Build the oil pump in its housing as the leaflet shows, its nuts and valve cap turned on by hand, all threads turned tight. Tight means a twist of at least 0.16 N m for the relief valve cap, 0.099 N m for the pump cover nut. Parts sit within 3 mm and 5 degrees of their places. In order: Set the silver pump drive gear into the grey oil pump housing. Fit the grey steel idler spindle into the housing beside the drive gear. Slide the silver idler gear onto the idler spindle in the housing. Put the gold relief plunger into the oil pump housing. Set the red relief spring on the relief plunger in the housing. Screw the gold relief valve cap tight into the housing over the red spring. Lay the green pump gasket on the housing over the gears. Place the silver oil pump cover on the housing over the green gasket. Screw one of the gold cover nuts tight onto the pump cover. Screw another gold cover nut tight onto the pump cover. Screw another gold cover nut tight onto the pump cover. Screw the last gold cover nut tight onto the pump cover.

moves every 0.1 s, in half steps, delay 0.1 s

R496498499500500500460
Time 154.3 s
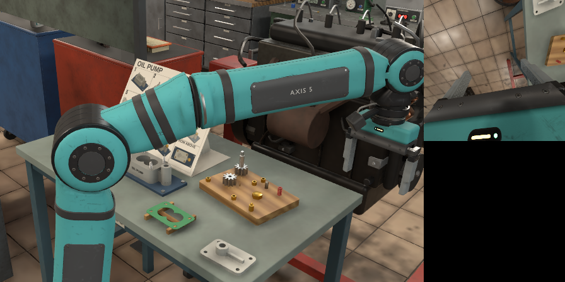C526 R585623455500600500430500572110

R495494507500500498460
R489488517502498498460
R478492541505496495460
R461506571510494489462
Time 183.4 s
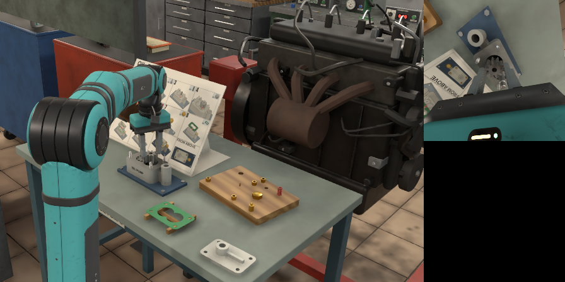C526 R461672573500600500413500452040

hold
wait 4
R503502496
R503508494
R503516494
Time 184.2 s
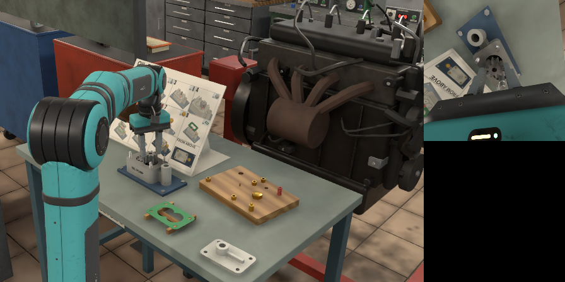C526 R461673573500600500413500451040

R501520496
R500522498
R500522498
hold
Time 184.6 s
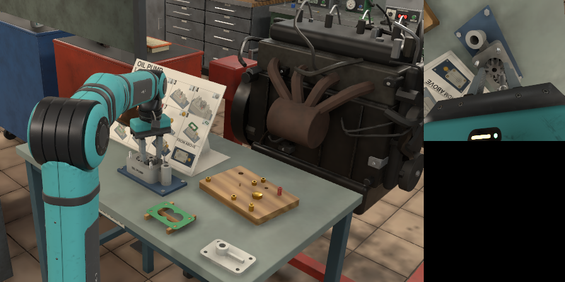C526 R461676573500600500413500451040

hold
R498498498
hold
hold
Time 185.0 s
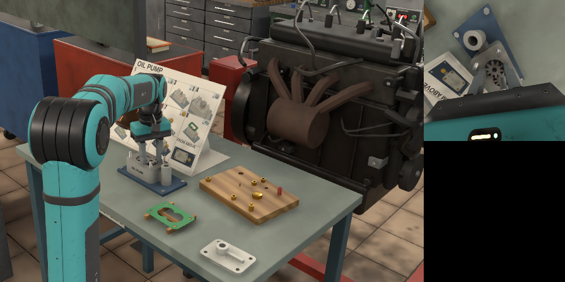C526 R461678573500600500413500451040

R500498498500500500510
R501498496500500500509
hold
hold
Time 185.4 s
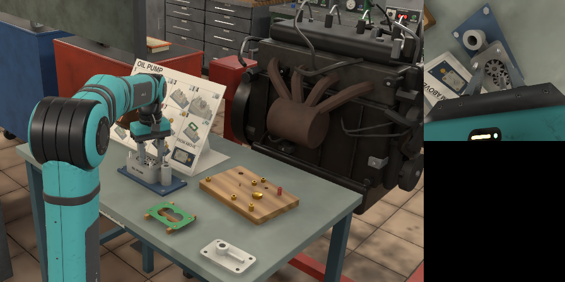C526 R461679573500600500413500451049

hold
R500488498
R500474498
R505460495502502500500
R512450490504504501500
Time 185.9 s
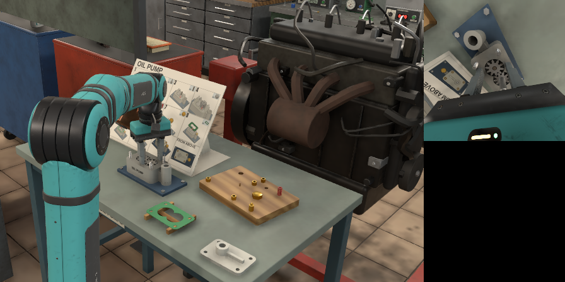C526 R461677573500600500413500451049

R532454475510512503500
R559468456517522507482
R586486438523534510500
R606496425529540510500
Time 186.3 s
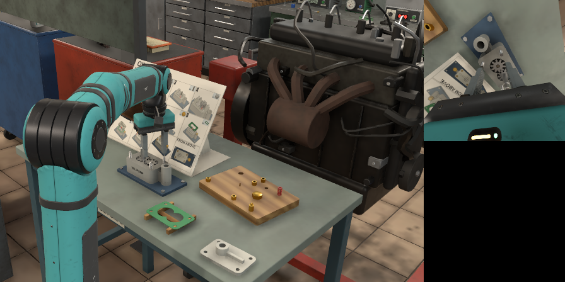C526 R466671570498600504410500456049

R616502418531544509500
R620504415533544507500
R620506413536544505500
R622506413536546503500
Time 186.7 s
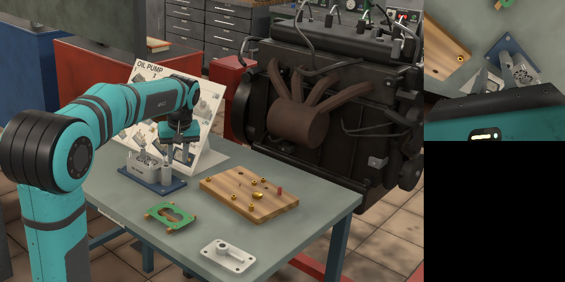C526 R484671557495597522402500479031

R625506412536546499500
R625506412535548497500
R627506412535548493500
R627508412536548491500
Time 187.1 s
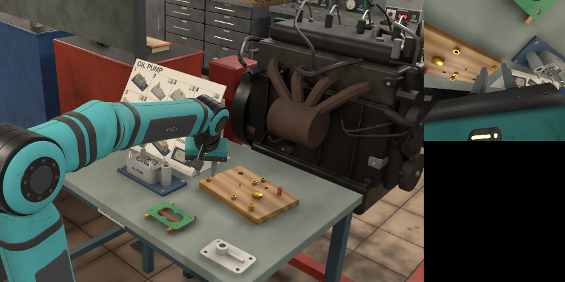C526 R505672543502590543400499506031

R622510413534546489500
R614514418532542489500
R591518435524534489500
R562524455516524490500
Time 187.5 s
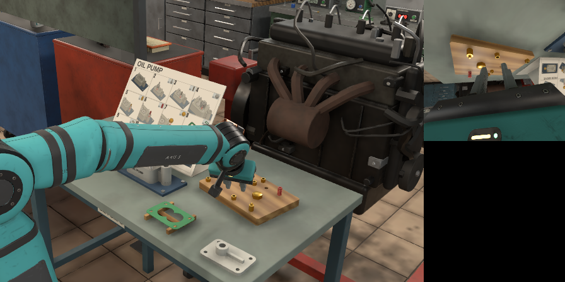C526 R526674529518580558405499532031

R532520477507514493500
R514512490
hold
hold
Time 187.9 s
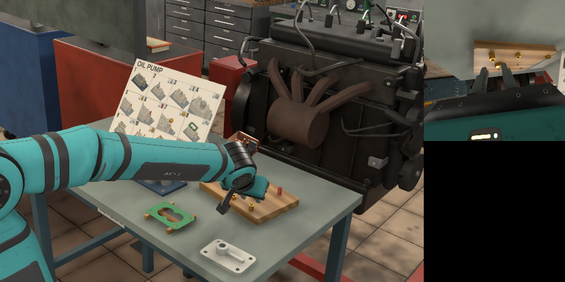C526 R534677523528574561409500542031

hold
hold
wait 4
R500508502
R501520504
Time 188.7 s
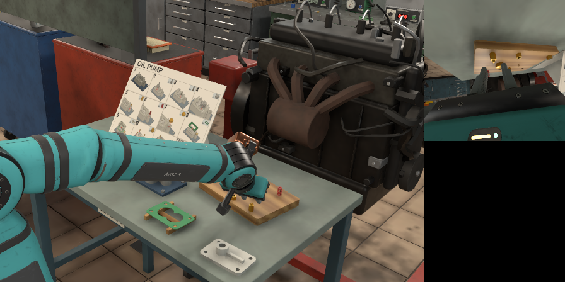C526 R534677523528574561409500542031

R501530508
R501530508
R501520506502500500500
R500510502
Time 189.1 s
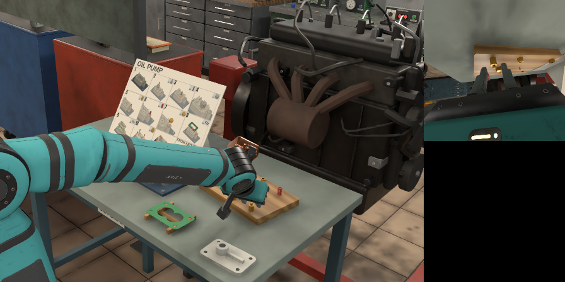C526 R535682524528574561409500542031

hold
R498498498500500500469
hold
hold
